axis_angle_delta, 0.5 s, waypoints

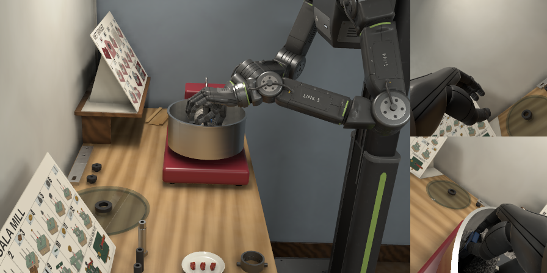R 446 96 184, 10 20 -97, 99 6 12, 8, tips 14 25 104, 13 52 106, 5 38 53, -9 36 47, -18 35 43. L 501 311 303, 57 0 -82, -82 0 -57, 22, tips 12 -22 104, 18 -57 106, 3 -57 106, -11 -58 102, -23 -59 92. Base. Camera 542 1551 795, -5 -91 -40, -100 3 5

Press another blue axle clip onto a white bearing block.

right position: 0.4 0.0 -0.8; rotation: 0.02 1.00 0.01 2.6; gripper: 0.0; thumb: 0.0 1.4 -0.4; index: 0.2 -1.5 -0.6; middle: 0.0 0.0 0.0; ring: 0.0 0.0 0.0; little: 0.1 0.0 0.0
left position: 0.0 0.0 0.0; rotation: 0.76 -0.65 -0.02 0.1; index: 0.0 0.0 0.0; middle: 0.0 0.0 0.0; little: -0.1 0.0 0.0
base: 0.0 0.0 0.0
